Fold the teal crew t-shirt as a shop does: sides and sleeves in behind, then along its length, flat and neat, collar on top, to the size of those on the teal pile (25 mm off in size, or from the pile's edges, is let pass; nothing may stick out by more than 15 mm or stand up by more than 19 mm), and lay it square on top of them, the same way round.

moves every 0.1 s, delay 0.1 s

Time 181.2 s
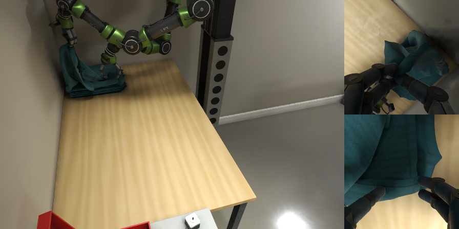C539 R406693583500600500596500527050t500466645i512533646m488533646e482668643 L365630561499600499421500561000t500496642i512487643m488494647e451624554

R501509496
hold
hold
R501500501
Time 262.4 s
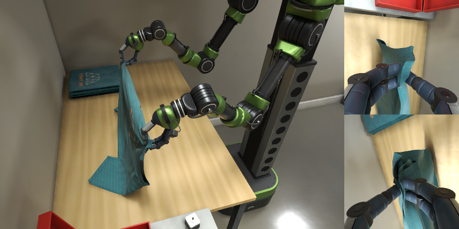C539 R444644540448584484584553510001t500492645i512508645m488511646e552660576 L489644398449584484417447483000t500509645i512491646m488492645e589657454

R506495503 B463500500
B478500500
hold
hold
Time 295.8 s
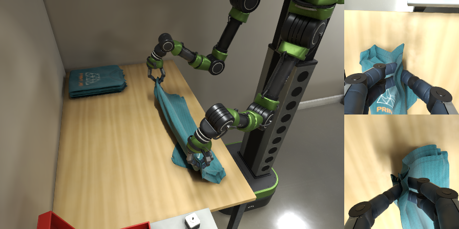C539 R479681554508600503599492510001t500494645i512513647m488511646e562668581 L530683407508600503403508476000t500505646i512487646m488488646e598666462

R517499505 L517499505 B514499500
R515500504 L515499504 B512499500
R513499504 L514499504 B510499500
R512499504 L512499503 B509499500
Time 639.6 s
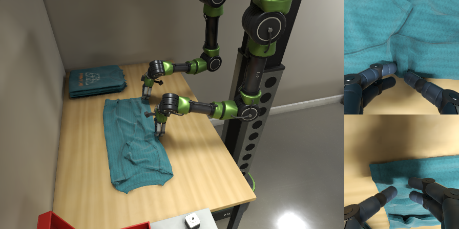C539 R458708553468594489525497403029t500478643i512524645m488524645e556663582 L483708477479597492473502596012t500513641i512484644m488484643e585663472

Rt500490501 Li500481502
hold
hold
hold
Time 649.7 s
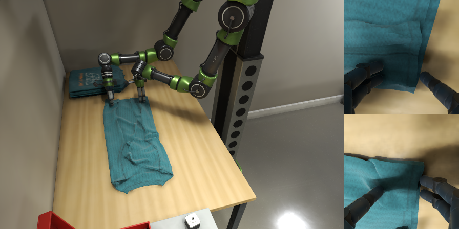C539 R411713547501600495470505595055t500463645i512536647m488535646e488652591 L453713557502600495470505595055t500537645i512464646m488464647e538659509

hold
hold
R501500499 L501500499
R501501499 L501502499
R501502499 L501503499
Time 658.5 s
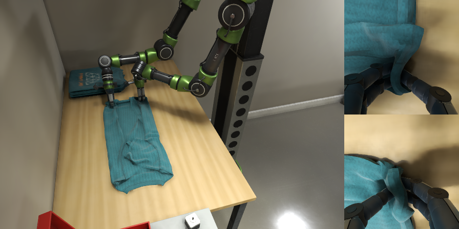C539 R412713542501600495470505595002t500485644i512504647m488506647e488650590 L453712557502600495470505595001t500503645i512483646m488486646e538657509

R502472500e498474500 L502472500e499474500
R502477500e498474500 L501478500e499475500
L501487500
hold
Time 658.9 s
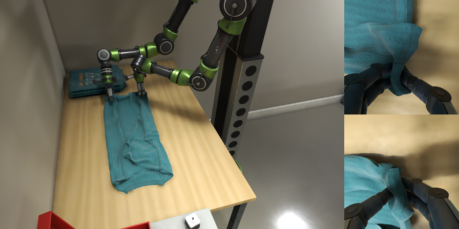C539 R412704542501600495470505595002t500485644i512504647m488506647e488641590 L453703557502600495470505595001t500503645i512483646m488486646e538648509

hold
hold
R501498500
hold
hold
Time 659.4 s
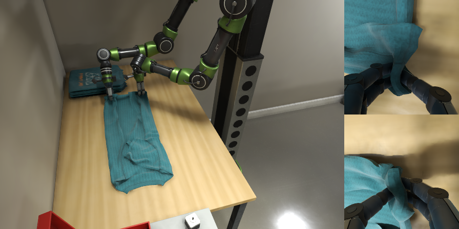C539 R412703542501600495470505595002t500485644i512504647m488506647e488639590 L453703557502600495470505595001t500503645i512483646m488486646e538647509

hold
R501498499 L501498498
R501496497 L502497496
R501493494 L503495493501500501500
R502490491500500501500 L504492491501500502500
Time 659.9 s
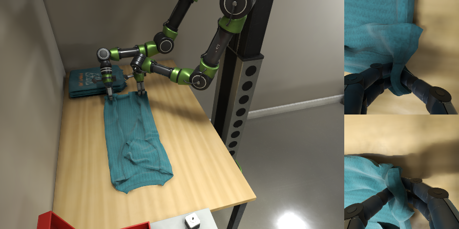C539 R412702541501600495470505595002t500485644i512504647m488506647e488639589 L453702556501600496470505595001t500503645i512483646m488486646e539647509

R502487488500500502500 L504489487501500503500
R503484485500500503500 L505486484501500504500
R503482483499500503500 L506484480502500504500
R504480481499500503500 L507482479502500504500
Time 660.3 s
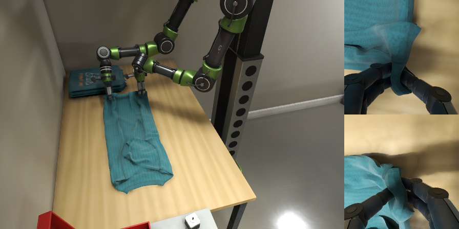C539 R413697536498600495470504595002t500485644i512504647m488506647e489640588 L455698550497600497470502595001t500503645i512483646m488486646e543648506

R505480480498501504500 L507482478501500505500
R505480479498501504500 L507482478500500505500
R506481479497500505500 L508482478500500505500
R506481478497500505500 L507481479500499505500
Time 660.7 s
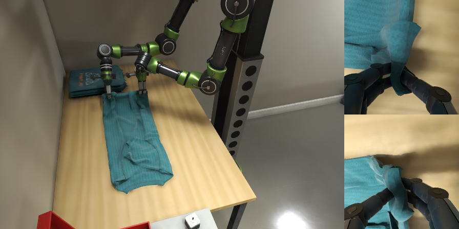C539 R414691530494600493471505595002t500485644i512504647m488506647e491640587 L456692544492600499470499595001t500503645i512483646m488486646e548649504

R507482478497500504500 L508482479500500505500
R507482479497500504500 L508482479500500505500
R507482479497500504500 L508481479500500506500
R507481479497500505500 L508481478500500506500
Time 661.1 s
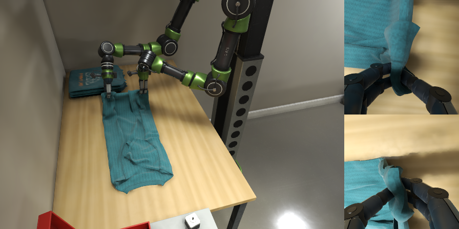C539 R416685522489599490470506595002t500485644i512504647m488506647e493641585 L459686536486599499470497595001t500503645i512483646m488486646e554650501

R507481479497500505500 L508481479500500505500
R507481479497501504500 L507481479500499505500
R507481479497501504500 L507481480500499505500
R506480480497501504500 L507481480500499505500
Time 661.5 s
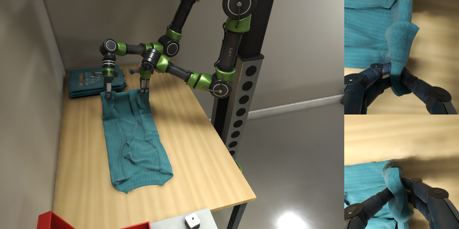C539 R418678514483598486471508595002t500485644i512504647m488506647e495641583 L461678527478598499470494595001t500503645i512483646m488486646e561651499

R507480480497500504500 L508481480500500505500
R506480480497500504500 L508480480500500505500
R507480480497500504500 L508480480500500505500
R507480480497500504500 L507480480500499505500
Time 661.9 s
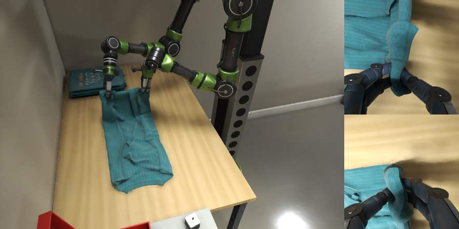C539 R420672507479596484470510595002t500485644i512504647m488506647e496641581 L463672521473596500470492595001t500503645i512483646m488486646e564651499

R507480481497501504500 L507481480500500504500
R507481480497501504500 L508481480500500504500
R506481480496501504500 L508481480499500505500
R507481480497500504500 L508481480499499505500
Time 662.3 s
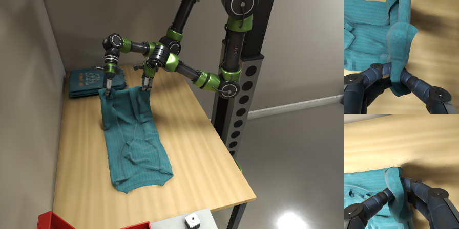C539 R422664499473594480471512595002t500485644i512504647m488506647e496640578 L466665513467594500470490595001t500503645i512483646m488486646e568651499

R507481480497500504500 L508481480499499505500
R507481480497500505500 L508481479500499504500
R507481480496501505500 L508482479500499504500
R507482479496501504500 L507482479500499504500
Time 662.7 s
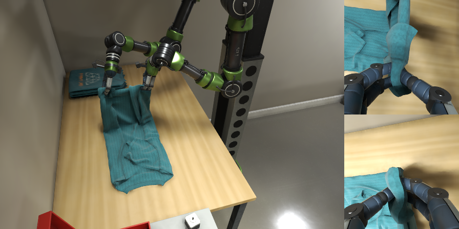C539 R424658492468592477470514595002t500485644i512504647m488505647e497640575 L468658505461592499470488595001t500503645i512483646m488486646e570650500

R507482479496501504500 L508482480500500504500
R507482479497500504500 L508482479499500504500
R507483481497500504500 L508483480499499504500
R507484482497501504500 L507485482499499504500
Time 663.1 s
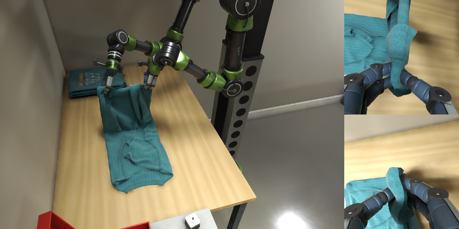C539 R426652485464590474471516594002t500485644i512504647m488505646e497639572 L470653498457590499470487595001t500503645i512483646m488486646e570650500

R506487485497501503500 L506487485500499504500
R505489488498501503500 L505489488
R503492492498500502500 L504492492500500502500
R502495496 L503494495
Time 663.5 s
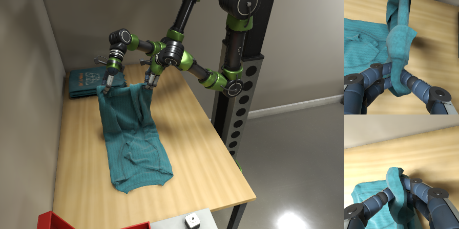C539 R428648479461588472471517594002t500485644i512504647m488505646e498638570 L472648493454589499470486594001t500503645i512483646m488486646e570650501

hold
R501499500
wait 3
R501499501
hold
R500499502 L501499502
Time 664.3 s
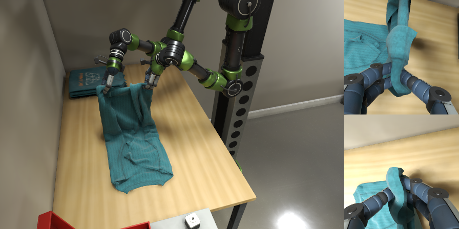C539 R428647478461587471471518594002t500485644i512504647m488505646e498638569 L472648492453588499470486594001t500503645i512483646m488486646e569650501

R499499504 L500499504 B500501502
R498499508500501501500 L499499507 B501502504
R498499512 L498499510500501500500 B501504506
R496500515500502500500 L497500513500502500500 B502506507
R494499519500503500500 L496500516500503501500 B502507509
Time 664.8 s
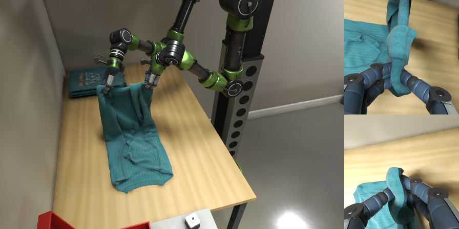C539 R428647478460587471470518594002t500485644i512504647m488505646e498639568 L472648492454589498470486594001t500503645i512483646m488486646e570651499

R493500523500503500500 L496499519500503501500 B503508512
R493500528500503500500 L495499522500503500500 B503509514
R491499532500504500500 L494499526500504500500 B503511515
R490499534500504500500 L492499528500504500500 B503512517
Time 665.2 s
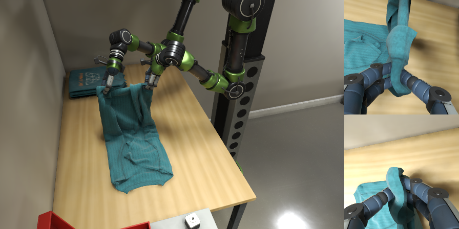C539 R428647478461587471470518594002t500485644i512504647m488505646e498640567 L472648491453588498470486594001t500503645i512483646m488486646e571651496

R490499537500505501500 L492499530500505500500 B504512519
R489499539500505501500 L492499532500505501500 B504513520
R488500543500505500500 L490499535500505501500 B504514520
R487500545500505500500 L490499537501505500500 B504515521
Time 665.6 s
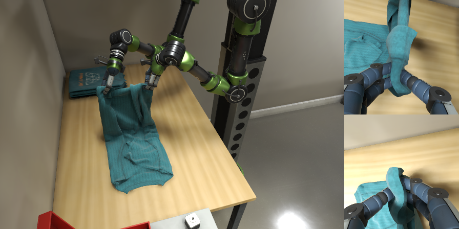C539 R428647477460587471470518594002t500485644i512504647m488505646e499643564 L472648490453588497470487594001t500503645i512483646m488486646e573651489

R487499546500505500500 L490499538501506500500 B505515523
R486499547500506500500 L490499539501506500500 B505516523
R486499548501506500500 L489499539500506501500 B505516523
R486500549501506500500 L489499539500506501500 B504516523
